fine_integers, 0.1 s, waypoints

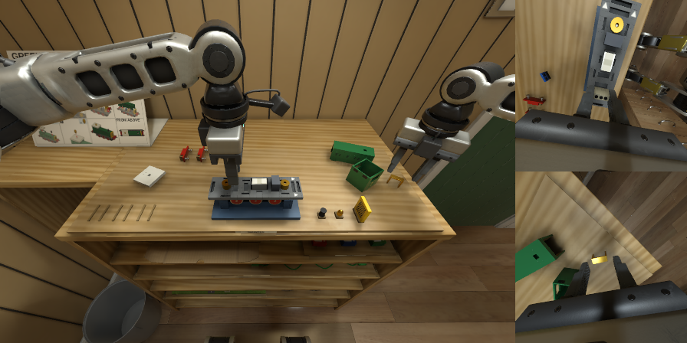R 455 -361 60, 0 0 -100, -57 -82 0, 43. L 389 47 121, 0 0 -100, -100 0 0, 25. Base. Head 0 45. Camera 121 0 393, 71 0 -71, 0 -100 0
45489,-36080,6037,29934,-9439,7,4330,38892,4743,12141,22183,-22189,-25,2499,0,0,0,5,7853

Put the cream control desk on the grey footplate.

45689,-35980,4637,29917,-9453,42,4330,38891,4743,11141,22177,-22196,-21,2009,-1,1,2,44,7850
